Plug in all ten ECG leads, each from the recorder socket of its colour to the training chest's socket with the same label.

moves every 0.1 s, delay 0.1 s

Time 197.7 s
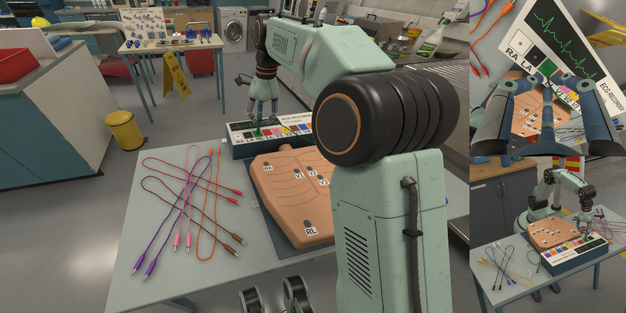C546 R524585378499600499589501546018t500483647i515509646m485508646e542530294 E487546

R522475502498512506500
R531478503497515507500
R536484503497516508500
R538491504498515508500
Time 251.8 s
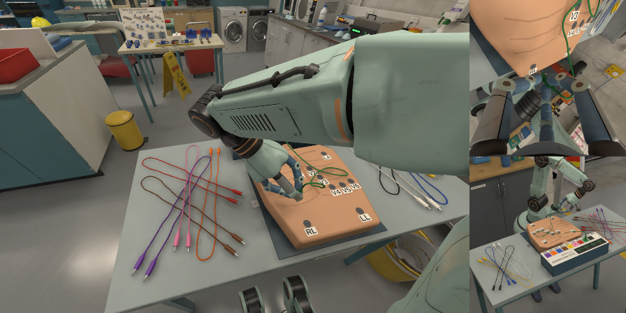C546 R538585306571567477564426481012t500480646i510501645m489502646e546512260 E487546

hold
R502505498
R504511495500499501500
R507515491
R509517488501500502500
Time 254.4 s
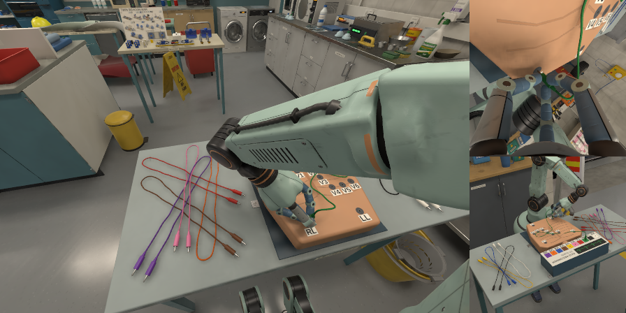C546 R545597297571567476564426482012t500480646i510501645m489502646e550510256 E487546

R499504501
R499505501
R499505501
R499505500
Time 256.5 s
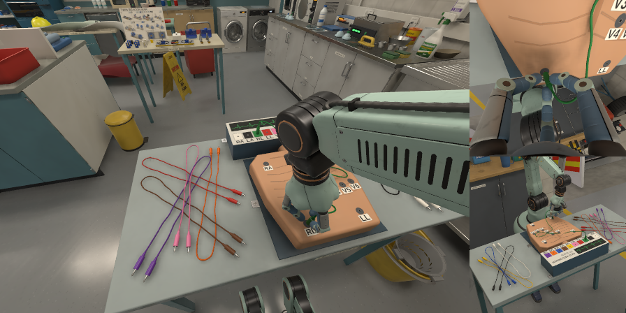C546 R546597296525596491592474472017t500480646i513504645m486506646e563509225 E487546

R502497499505500514500
R502498499504500511500
R502499499503500508500
R501499500502500505500i503503500m497503500
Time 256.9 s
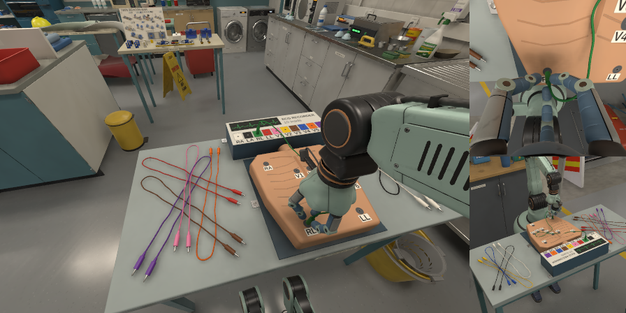C546 R547595296505600499595495470017t500480646i513505645m486506646e557510214 E487546

hold
Ri503503501
R500500500i502503501
hold
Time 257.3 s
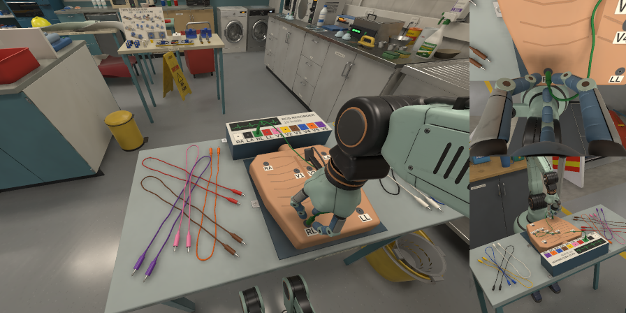C546 R547595296500600500596500470021t500480647i516508646m484509646e555511212 E487546

hold
R501500498t500505500i497499500m504498500
R502500497499500501500
R502500498t500505500i496498500
R501500500500500500500t500505500i497498500m504498500
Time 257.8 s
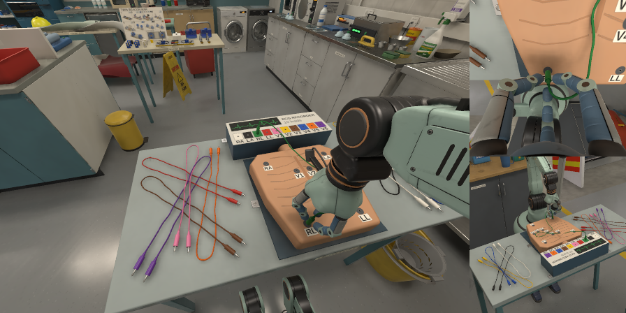C546 R547595295500600500595500470017t500484647i515508646m486508646e554511211 E487546

Rt500505500i497498500m504498500
Rt500505500i496498500m504498500
R500500501t500500499m504498500
R499501502t500499499i501500500m504498500
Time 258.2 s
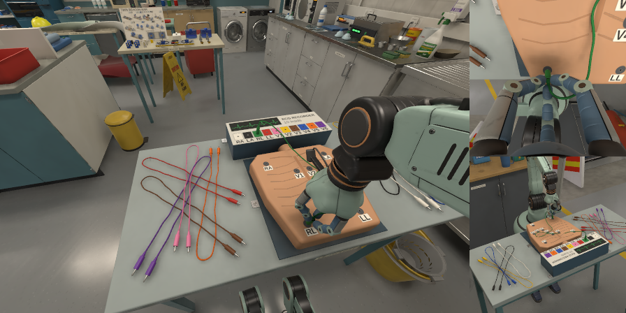C546 R548595295500600500596500470008t500489647i511507646m490506646e554511211 E487546

R499501503t500499500i501500500m504498500
R498501503m502499500
Rt500505498i492496496m506497496
R499501501t500506497m505497496
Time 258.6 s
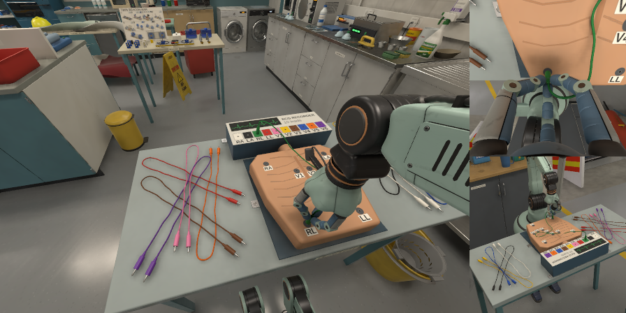C546 R547595296500600500595500470006t500488647i511506647m494504647e554511212 E487546

R500504501i492496496
R500507500i493496497m504497498
R500510499
R500512499
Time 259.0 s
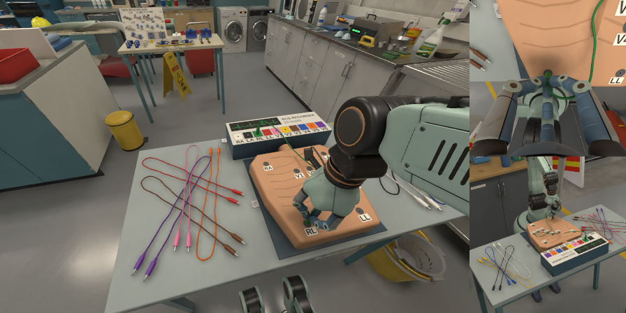C546 R547596296500600500595500470003t500489646i509506646m494503645e554510213 E487546

R500513499m506497497
R500513500
hold
hold
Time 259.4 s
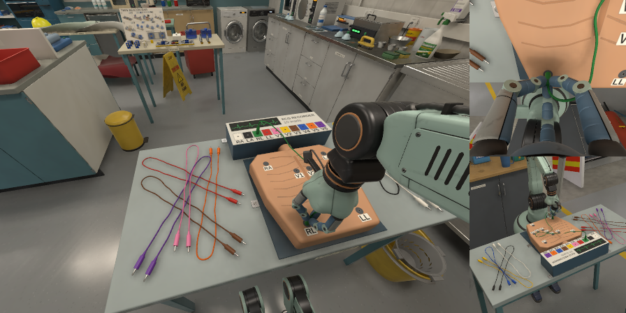C546 R547597296500600500595500470003t500490645i509506645m494503645e554510213 E487546

R500505500
R501501499
R501499499
R500497499
Rm505498498
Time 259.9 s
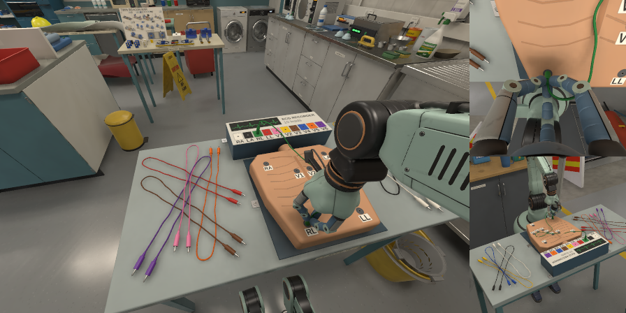C546 R547597296500600500596500470003t500489646i509506646m494503645e554511212 E487546

R500498500t500505498m506497497
Rt500506498i492495496
Rt500506497i491494495m507496495
Rt500508496i490493494m509495494
Rt500509496i489493493m510495494
Rt500509495i488492492m511494493
Rt500510495i487491492m512494493
Rt500511494i486491491m513493492
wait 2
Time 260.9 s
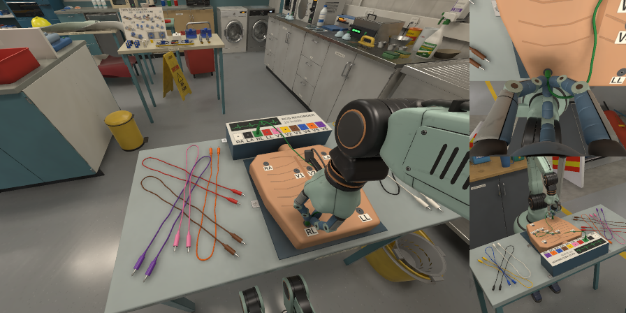C546 R547596295500600500596500470000t500490646i508506646m496502645e554511212 E487546

Rt500509495i488492492m511494493
Rt500502498i495496496m502499497
Rt500495500i504501499m492505500
Rt500492501i508503501m489507502
R500499500t500492501i508503501m489507502
Rt500496500m493504501
Rt500499500i502501500m497501500
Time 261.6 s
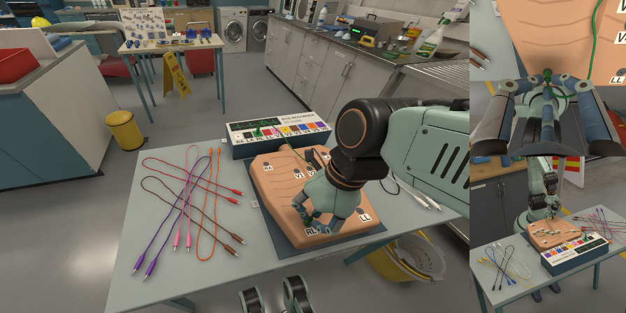C546 R547596295500600500595500470017t500483647i514508646m487508646e554511212 E487546

hold
R500498500
R500496500
R500491500
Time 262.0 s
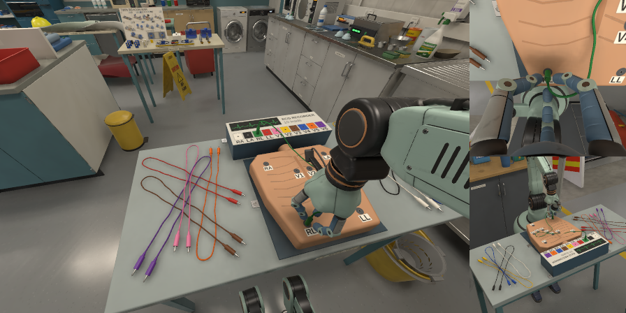C546 R547596295500600500595500470021t500482647i516509646m484509646e554511212 E487546

R500483500
R500474500
R500465500
R500462500
